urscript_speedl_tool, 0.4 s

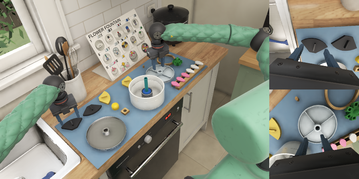R 64 703 967, 0 100 -1, 90 0 43, 43. L -380 739 652, 0 100 1, 86 0 51, 70. Camera 799, -6 67 74, 100 10 0

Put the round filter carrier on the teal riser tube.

speedl(in_tool([0.032, 0.040, 0.057, 0.00, 0.00, 0.00]), a=5) # right
rq_move(156) # right
speedl(in_tool([0.000, 0.001, 0.000, 0.00, 0.00, 0.00]), a=5) # left
rq_move(93) # left
